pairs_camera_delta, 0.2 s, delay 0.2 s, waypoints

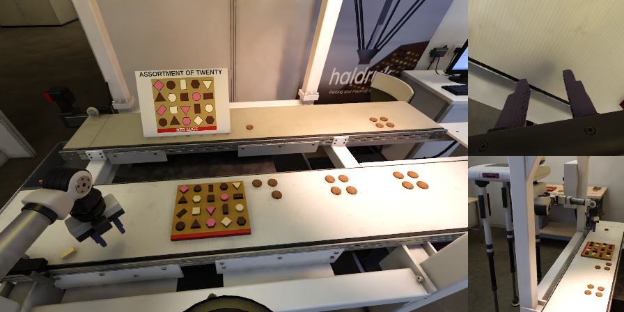R -342 222 584, 1 74 67, 68 -49 54, 41. Base. Head -4 42. Camera 617, 0 -74 -67

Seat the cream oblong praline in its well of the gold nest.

position x=-52 y=+9 z=-6 rotation rx=+0.0 ry=-3.1 rz=-1.8 | base forward=+0 left=+0 turn_left=+0.0 | head pan=+0.0 tilt=+0.1
